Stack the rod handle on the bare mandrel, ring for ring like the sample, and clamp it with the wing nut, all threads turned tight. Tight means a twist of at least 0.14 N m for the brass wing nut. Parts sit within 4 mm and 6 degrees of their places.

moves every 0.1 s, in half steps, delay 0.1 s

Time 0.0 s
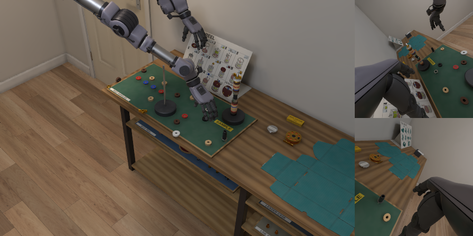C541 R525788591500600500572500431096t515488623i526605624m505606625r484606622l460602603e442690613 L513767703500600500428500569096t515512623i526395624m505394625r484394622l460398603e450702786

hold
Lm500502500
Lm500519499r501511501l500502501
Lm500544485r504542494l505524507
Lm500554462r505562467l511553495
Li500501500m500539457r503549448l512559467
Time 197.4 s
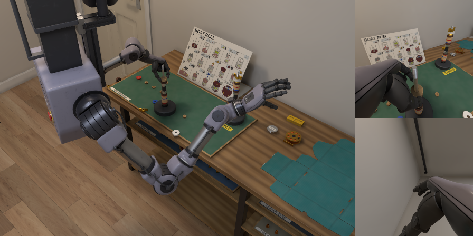C541 R588722532598518508519402499096t515488623i526605624m505606625r484606622l460602603e481779482 L476790659527587460423494436017t516476624i522432626m505456565r488458558l472461552e371775635

Lt500503500i500497500
Li500496500m500500501r500500501l500500501
Lm500501505r500501504l500501504
Lm500500506r500501505l500501505
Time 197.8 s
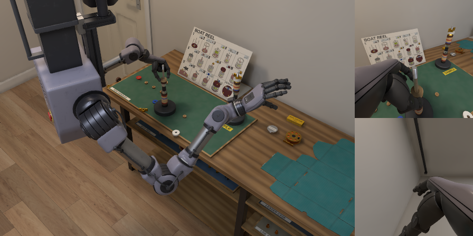C541 R588722532598518508519402499096t515488623i526605624m505606625r484606622l460602603e481779482 L476790659527587460423494436021t516479624i523429626m505456566r488458559l473461553e371775635

L496500505t499503500i500497500m500500506r500501505l500501504
L490500514t499505500i500495500m500500504r500501504l500501503
L482496530m500501503
L472488547i500498500
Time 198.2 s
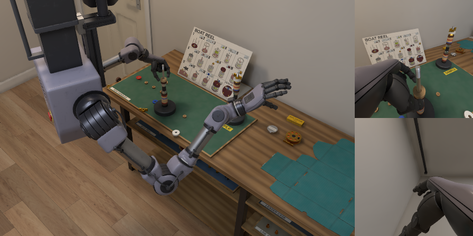C541 R588722532598518508519402500096t515488623i526605624m505606625r484606622l460602603e481779482 L474790661527587460423494436027t515482624i523424626m505456573r489460565l473462558e369774636

L460488565500496503500m500500501l500500501
L454498578500492503500
L449514584498488504500
L447530588498484504500
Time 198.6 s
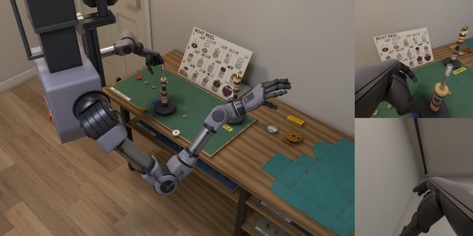C541 R588722532598518508519402499096t515488623i526605624m505606625r484606622l460602603e481779482 L466789676527588461426493433028t515484624i523423626m505457574r489460566l473463559e359758648

L449540584498482504500
L448550580500480503500
L449556577500478503500
L448558575500476500500
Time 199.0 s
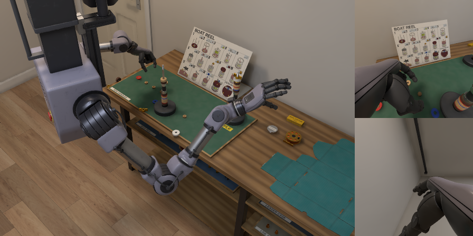C541 R588722532598518508519402499096t515488623i526605624m505606625r484606622l460602603e481779482 L455798694530588463436490424028t515484624i523423626m505457574r489460566l473463560e353748652

L447560574500474500500
L444562571502474499500
L444564571502474499500
L445564568503474498500
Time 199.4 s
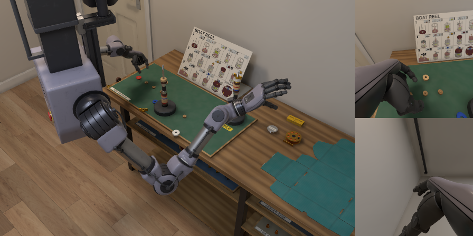C541 R588722532598518508519402499096t515488623i526605624m505606625r484606622l460602603e481779482 L445809708536587468449490415028t515484624i523423626m505457574r489460566l473463560e352751650

L446562567503472498500
L447558561503472498500
L452552553503476498500
L464542542504480499500
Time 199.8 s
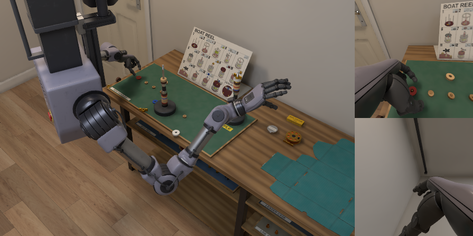C541 R588722532598518508519402499096t515488623i526605624m505606625r484606622l460602603e481779482 L432824724544587478469492405028t515484624i523423626m505457574r489460566l473463560e356757647

L475530530504484499500
L482520520502490499500
L491510511502494499500
L496504505
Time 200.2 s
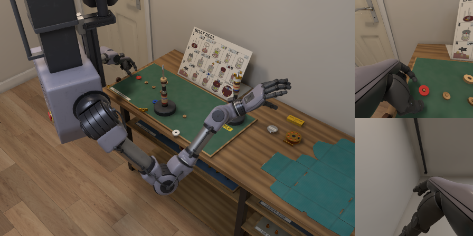C541 R588722532598518508519402499096t515488623i526605624m505606625r484606622l460602603e481779482 L427830730547587484478494403028t515484624i523423626m505457574r489460566l473463560e360761646

L500502500
hold
hold
L507500503500498500500
L514502502500496500500
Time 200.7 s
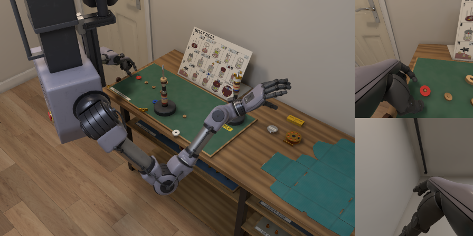C541 R588722532598518508519402499096t515488623i526605624m505606625r484606622l460602603e481779482 L427830730547587485479494402028t515484624i523423626m505457574r489460566l473463560e360761646

L523508501501492502500
L526512502500486500500
L522514500500486500500
L514514500500488500500
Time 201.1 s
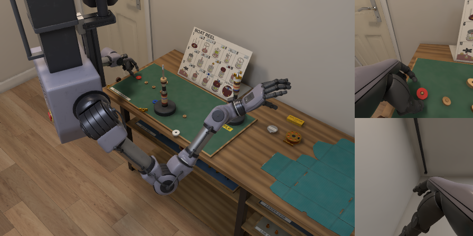C541 R588722532598518508519402499096t515488623i526605624m505606625r484606622l460602603e481779482 L431831731548587488485494401028t515484624i523423626m505457574r489460566l473463560e365765644

L511518502500492500500
L508522501500496500500
L507526500
L503524500t500498500i500502500
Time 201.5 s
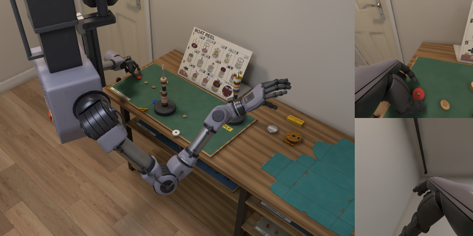C541 R588722532598518508519402499096t515488623i526605624m505606625r484606622l460602603e481779482 L433835731549587490491494401028t515484624i523423626m505457574r489460566l473463560e370768642

L500518500t501497500i500503500
L500510500t501492499i500507499m500500498r500500499l500500499
Lt500500501i500501500m500499500r500500501l500499500
Lt500501500m500500501r500500501l500500501
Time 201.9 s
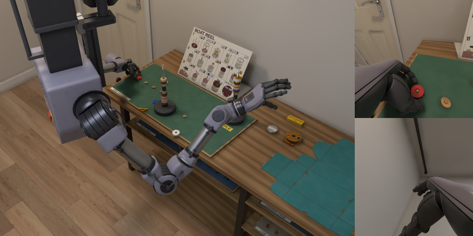C541 R588722532598518508519402499096t515488623i526605624m505606625r484606622l460602603e481779482 L434839731549587491491494401023t515480624i523427625m505456574r489460565l473463559e373769642

Lt499500500i500501500m500500501l500500501
Lt500495500i500505500
hold
Lt500496500i500504500
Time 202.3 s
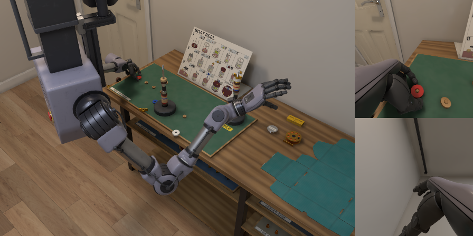C541 R588722532598518508519402499096t515488623i526605624m505606625r484606622l460602603e481779482 L434839731549587491491494401021t515479624i523429625m505456574r489460566l473462560e373770642

Lt500496500i500505500
Lt500495500i500505500
Lt500498500i500502500
Lt501493498i500507498m500500498r500500498l500500498
L500502500t501488497i499512496m500500497r500500497
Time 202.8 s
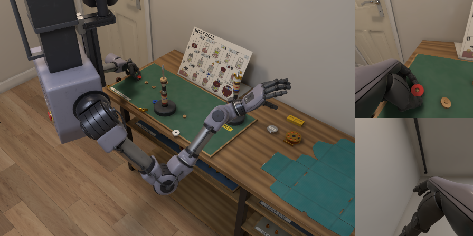C541 R588722532598518508519402499096t515488623i526605624m505606625r484606622l460602603e481779482 L434839731549587491491494401015t515475625i522434626m505456574r489460566l473462560e373769642

Lt501486496i499513495m500500497r500500497l500500497
Lt501485496i499514495m500500497r500500497
Li499513496m500500497r500500497l500500498
Lt503485496m500500497r500500497l500500498
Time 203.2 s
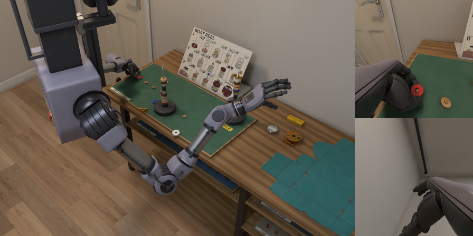C541 R588722532598518508519402499096t515488623i526605624m505606625r484606622l460602603e481779482 L434839731549587491491494401013t514474624i522435625m505456571r489460563l473462557e374770642

Lm500500497r500500497l500500498
hold
L500498500i499514496m500500497r500499497l500499498
L498488501
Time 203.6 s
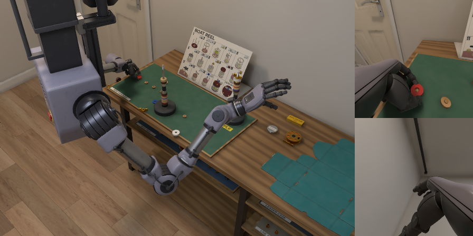C541 R588722532598518508519402499096t515488623i526605624m505606625r484606622l460602603e481779482 L434839731549587491491494401013t515473624i522435625m505456567r489460559l473462555e374770642

L498476501m500500497l500499498
L500456497m500499498r500499499l500499498
L506438491
L516422477498506501500
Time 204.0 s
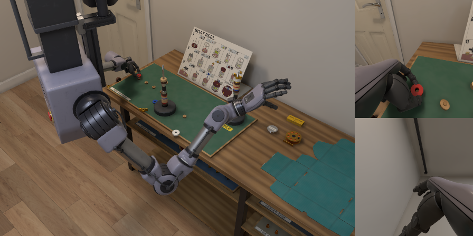C541 R588722532598518508519402499096t515488623i526605624m505606625r484606622l460602603e481779482 L434834731548587491491494401013t514473624i522434625m505456564r488459557l473461552e369768642

L527414459496510505500
L537416445496512505500
L541420437496514505500
L542424431496516505500
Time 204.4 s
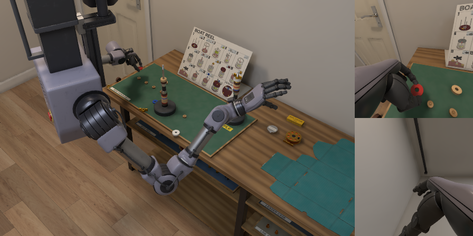C541 R588722532598518508519402499096t515488623i526605624m505606625r484606622l460602603e481779482 L439817723545588487486493401013t514473624i522434625m505455563r488458556l472461551e357761645

L542426431496514505500
L543428429496514505500
L543428426498514504500
L543430426500514503500
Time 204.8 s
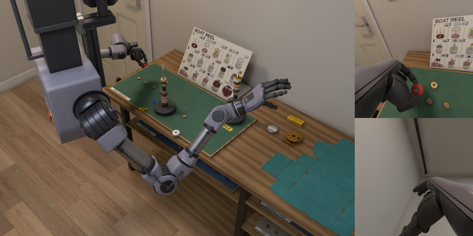C541 R588722532598518508519402499096t515488623i526605624m505606625r484606622l460602603e481779482 L448801708540590482477490403013t514473624i522435625m505455563r488458556l472461551e352752649

L542430424498514501500
L539432424498514501500
L537432423499514498500
L536434422499514496500
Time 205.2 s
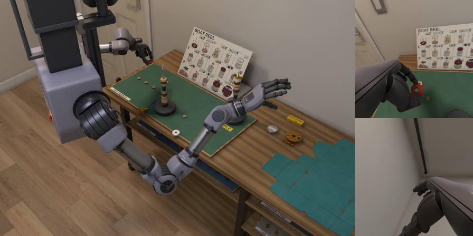C541 R588722532598518508519402499096t515488623i526605624m505606625r484606622l460602603e481779482 L456786692537590478468490406013t514473624i522435625m505455563r488458556l472461551e351746652

L536434422501514494500
L535440424500512493500
L533448428499512491500
L528464442499510491500
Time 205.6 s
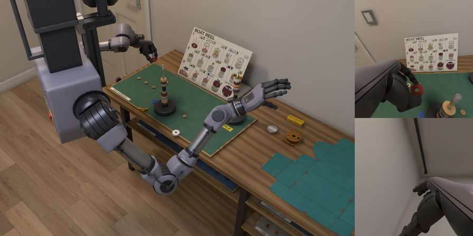C541 R588722532598518508519402499096t515488623i526605624m505606625r484606622l460602603e481779482 L464772675538589475459492409013t514473624i522435625m505455563r488458556l472461551e355749652

L525478456500506493500
L521492471
L517504483
L510506493
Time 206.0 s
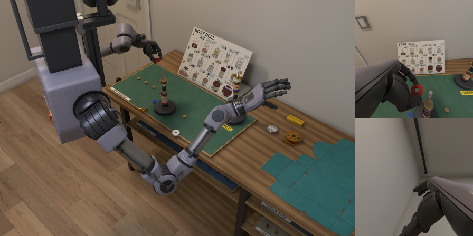C541 R588722532598518508519402499096t515488623i526605624m505606625r484606622l460602603e481779482 L469767665541587473454494411013t514473624i522435625m505455563r488458556l472461551e365763646

hold
hold
hold
hold
